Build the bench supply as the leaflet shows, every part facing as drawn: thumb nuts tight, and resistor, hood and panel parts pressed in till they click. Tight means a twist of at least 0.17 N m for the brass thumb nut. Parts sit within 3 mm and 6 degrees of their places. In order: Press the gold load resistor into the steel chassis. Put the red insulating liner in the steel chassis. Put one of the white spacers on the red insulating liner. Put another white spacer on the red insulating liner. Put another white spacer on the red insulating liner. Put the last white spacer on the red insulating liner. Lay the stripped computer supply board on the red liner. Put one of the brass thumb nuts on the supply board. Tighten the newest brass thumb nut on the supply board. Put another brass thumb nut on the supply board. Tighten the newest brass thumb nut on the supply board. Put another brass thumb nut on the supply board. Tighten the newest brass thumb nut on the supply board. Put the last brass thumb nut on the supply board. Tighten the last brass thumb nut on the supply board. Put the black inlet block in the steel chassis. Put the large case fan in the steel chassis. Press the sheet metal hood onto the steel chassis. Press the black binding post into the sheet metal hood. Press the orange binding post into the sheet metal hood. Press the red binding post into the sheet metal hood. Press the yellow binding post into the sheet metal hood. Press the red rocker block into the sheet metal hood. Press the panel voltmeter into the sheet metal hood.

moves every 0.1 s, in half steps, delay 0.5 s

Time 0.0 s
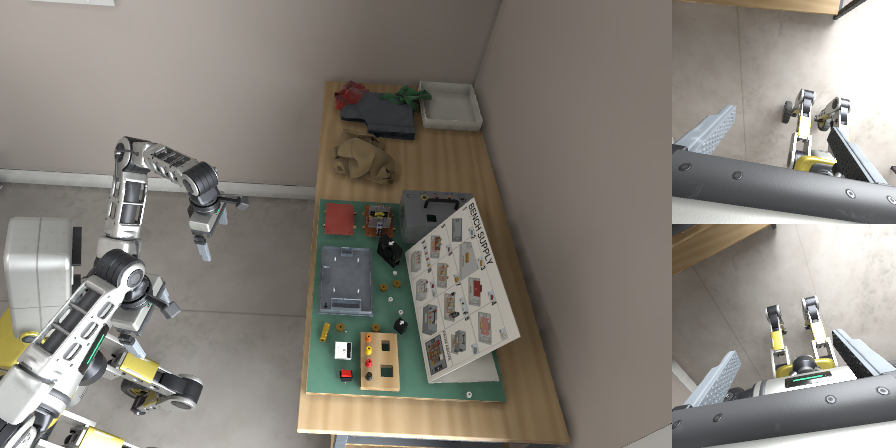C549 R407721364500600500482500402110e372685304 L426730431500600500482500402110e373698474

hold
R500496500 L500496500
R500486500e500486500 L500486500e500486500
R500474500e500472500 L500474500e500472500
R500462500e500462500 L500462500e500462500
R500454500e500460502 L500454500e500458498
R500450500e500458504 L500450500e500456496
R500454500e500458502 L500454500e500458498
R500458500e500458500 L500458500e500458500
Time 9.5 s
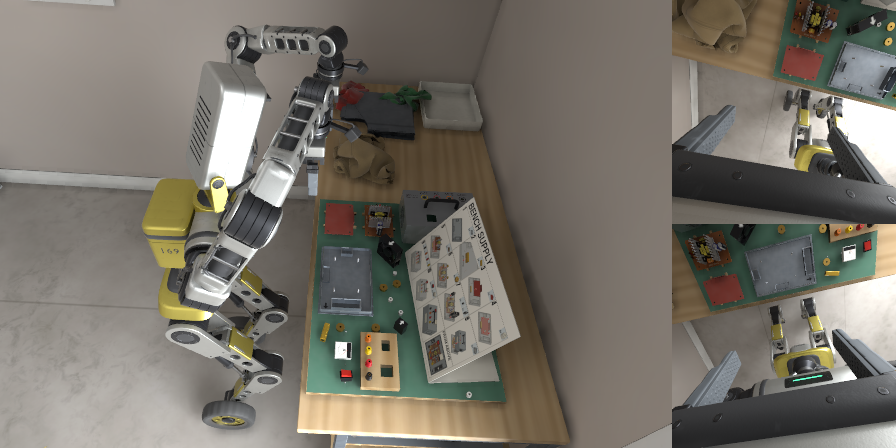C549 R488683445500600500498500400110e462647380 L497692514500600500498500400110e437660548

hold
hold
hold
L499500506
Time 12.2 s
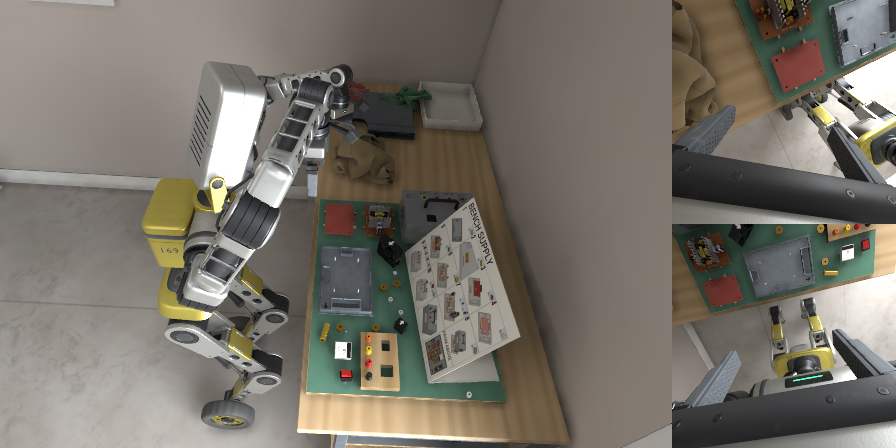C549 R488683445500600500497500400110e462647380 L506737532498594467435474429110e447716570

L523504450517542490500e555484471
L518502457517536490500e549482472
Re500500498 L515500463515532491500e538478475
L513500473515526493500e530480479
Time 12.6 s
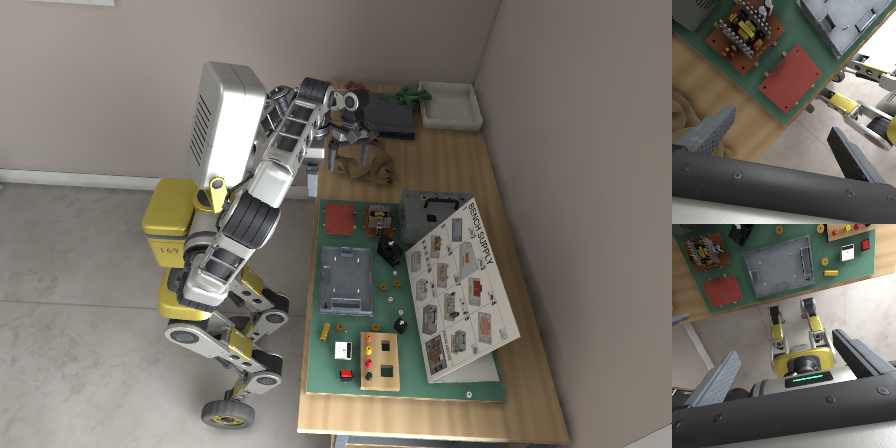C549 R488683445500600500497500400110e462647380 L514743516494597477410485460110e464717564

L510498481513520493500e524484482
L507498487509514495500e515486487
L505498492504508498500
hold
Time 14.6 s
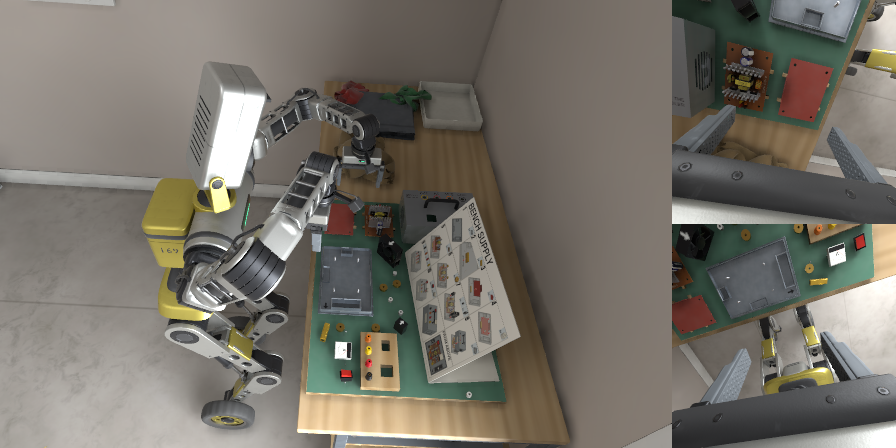C549 R493719423500600500487500401084e467657355 L521744501500600500400500503110e478710555

R511608447500506500500e533586447
R508610457500506500500e535598451
R507608471498506500500e535600465
R506600480e530588477
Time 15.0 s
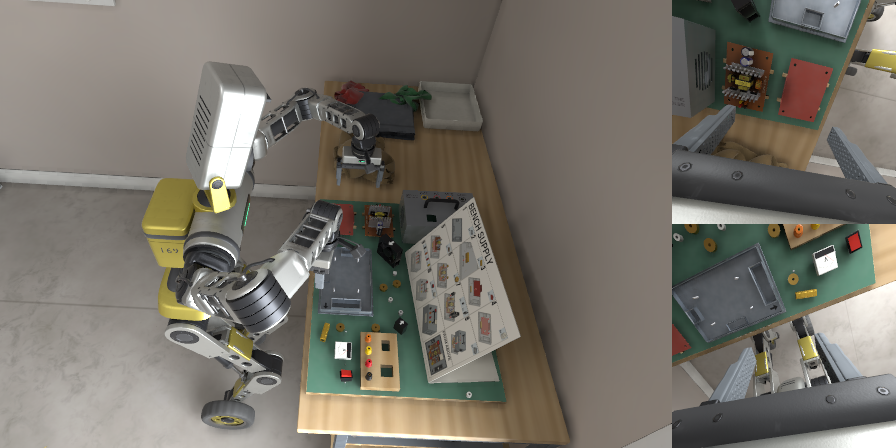C549 R496742410500600500480500402071e470665346 L521744501500600500400500503110e478710555

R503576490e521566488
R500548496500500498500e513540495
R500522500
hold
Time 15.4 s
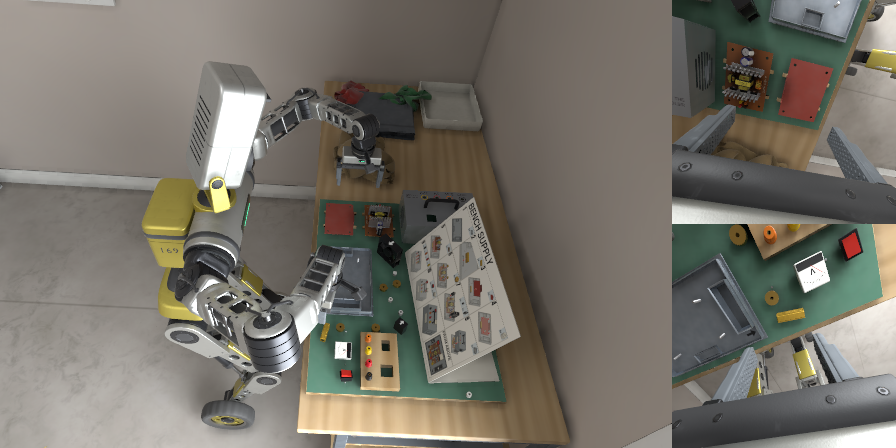C549 R498765399499600501476500403067e477685336 L521744501500600500400500503110e478710555

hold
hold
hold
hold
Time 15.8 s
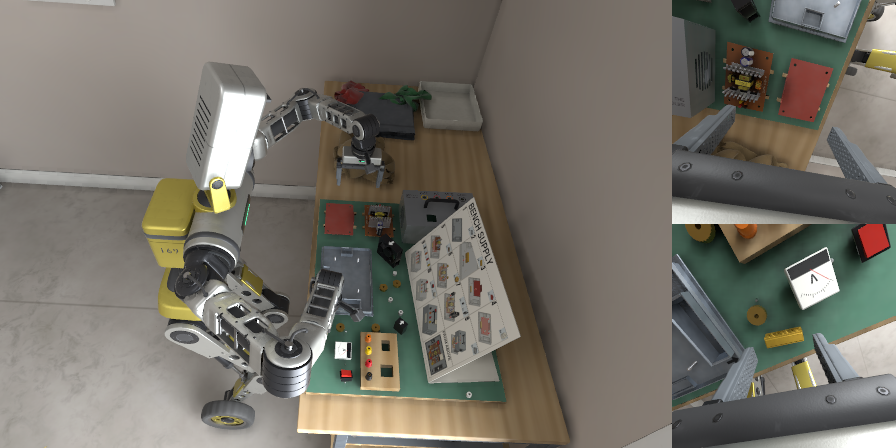C549 R499780397500600500475500403067e480695335 L521744501500600500400500503110e478710555

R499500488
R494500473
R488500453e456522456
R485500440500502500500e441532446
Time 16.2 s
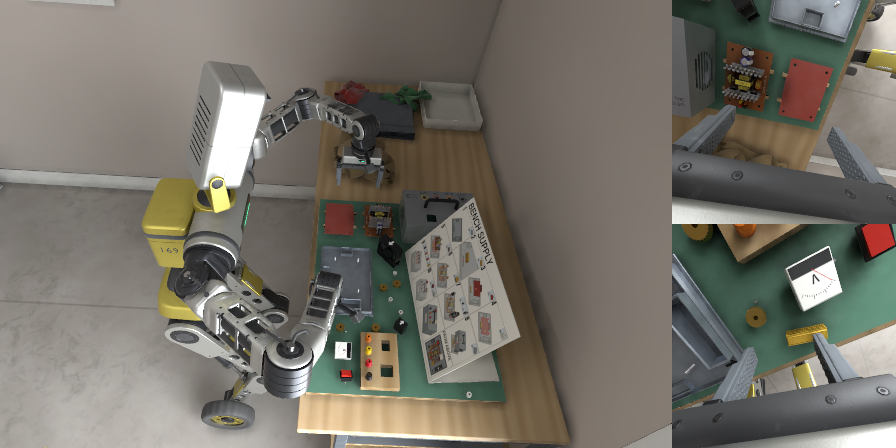C549 R499780398500600500475500403067e480695335 L521744501500600500400500503110e478710555

R489500447e444534453
R491500465e461528470
R496500482e481516488
Re494504495
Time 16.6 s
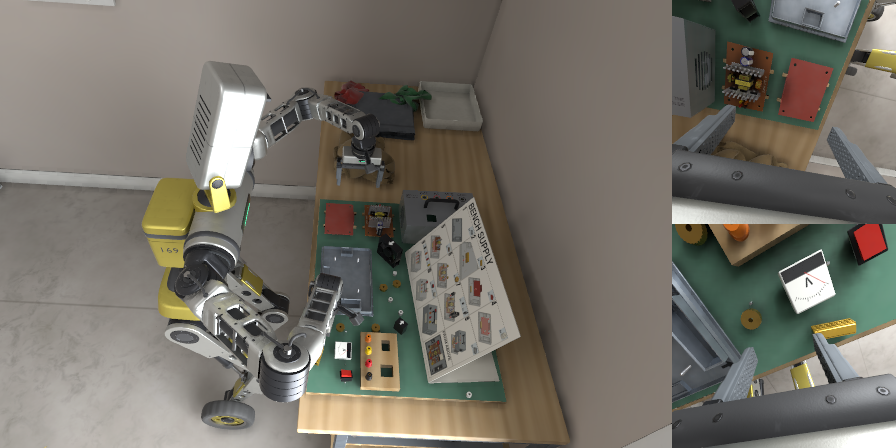C549 R498780394500600500475500403067e475697329 L521744502500600500400500503110e478710555

L500500500
hold
hold
R497500490
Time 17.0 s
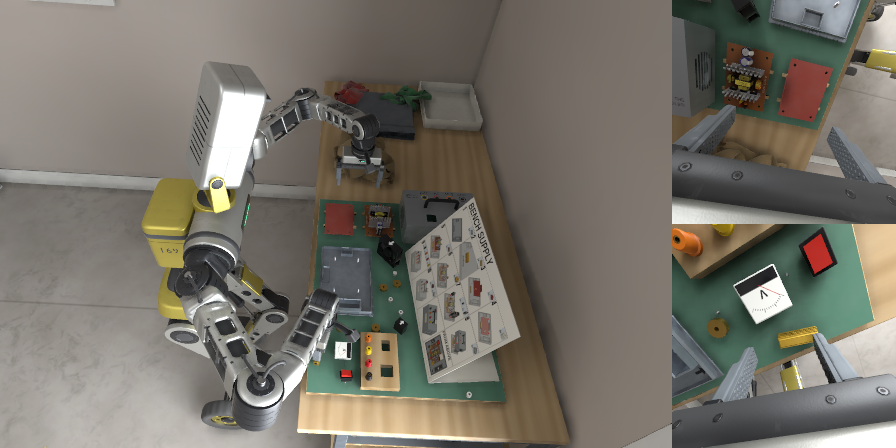C549 R496780384500600500474500403067e466702322 L521744501500600500400500503110e478710555

R494500479
R494500483
hold
hold
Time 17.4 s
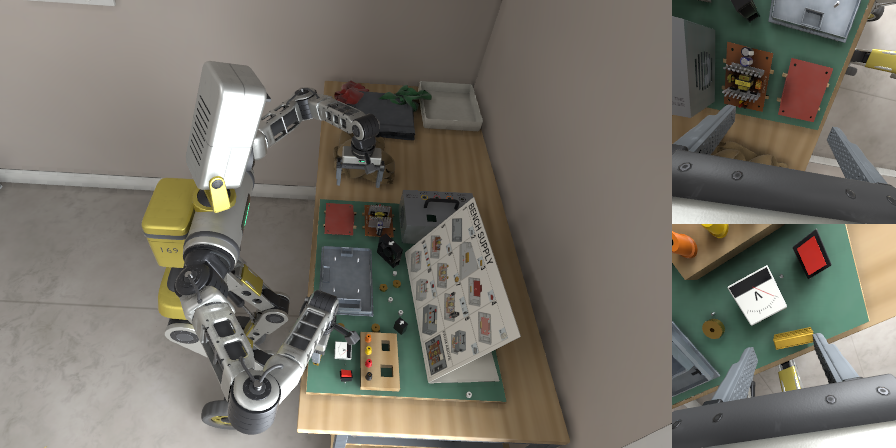C549 R496780384500600500474500403067e466702322 L521744501500600500400500503110e478710555

hold
R500512500
R500524500
R500528500
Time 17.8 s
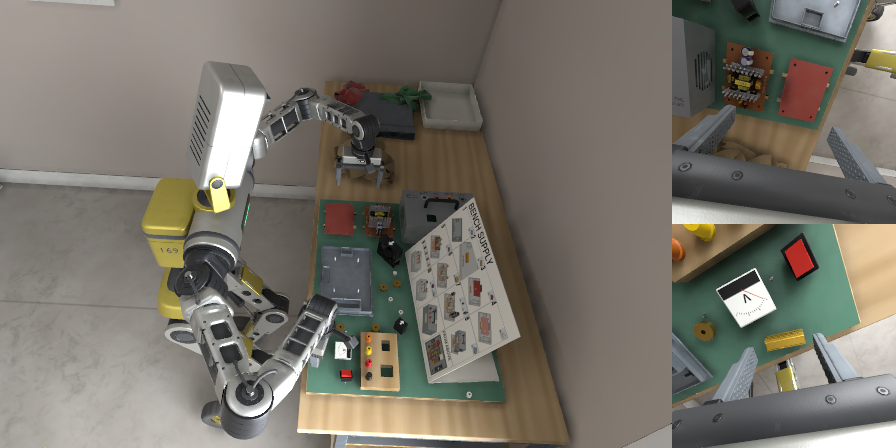C549 R495780381500600500474500403067e463703320 L521744501500600500400500503110e478710555

R500522500
R500512500
R502504498500500500460
R500502498500500500460
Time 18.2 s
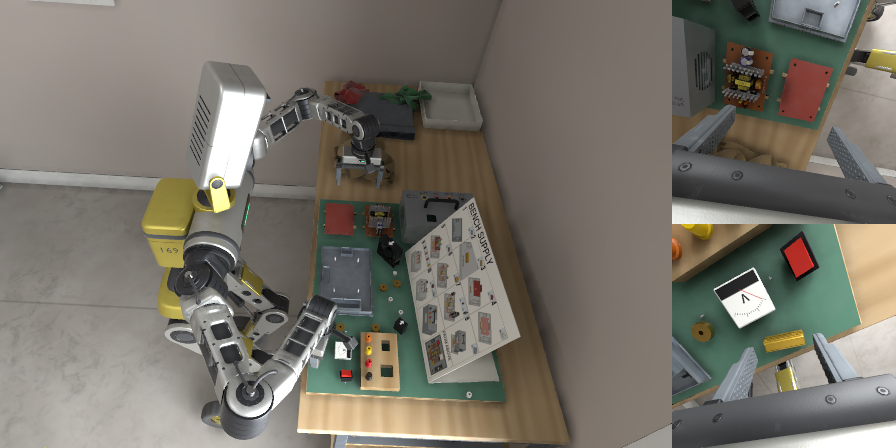C549 R495783381500600500474500403067e463704320 L521744501500600500400500503110e478710555

R500500500500500500460
R500500502500500500490
R500498500500500500490
R500482500500500500490
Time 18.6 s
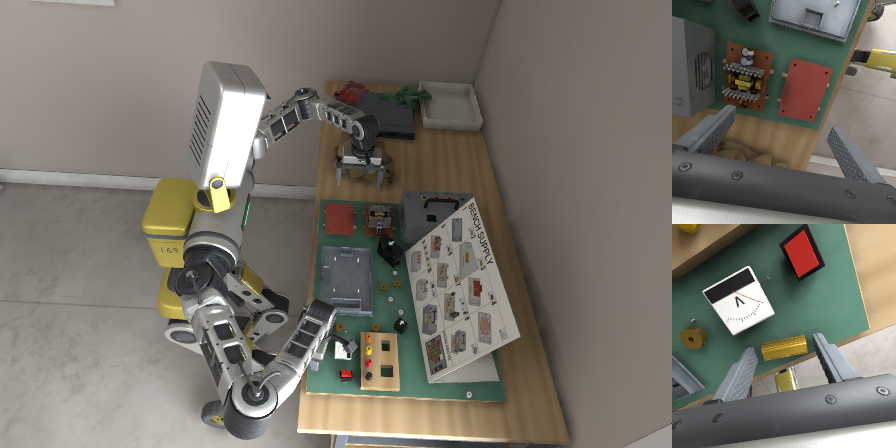C549 R495786381500600500474500403067e464705320 L521744501500600500400500503110e478710555

R501464506
R503448534500498500500
R506442565500494500500
R509464595500490500500e582460564
